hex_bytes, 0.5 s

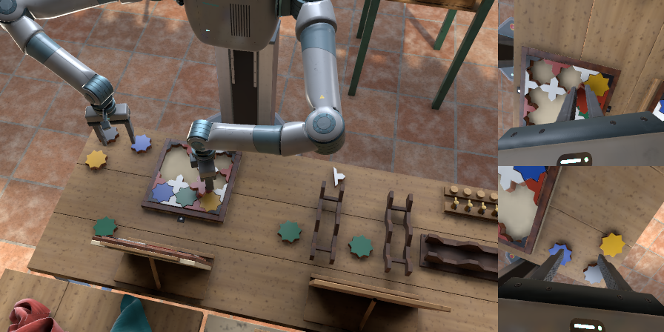R -453 1353 948, 0 100 0, -100 0 -9, 85. L -139 1356 783, 0 100 0, 16 -1 -99, 21. Base. Camera 1429, -1 85 53, 100 1 0

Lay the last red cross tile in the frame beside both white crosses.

4D1A148CF8117FD50656F5CE44C86D7FF801BA1EAC800800800
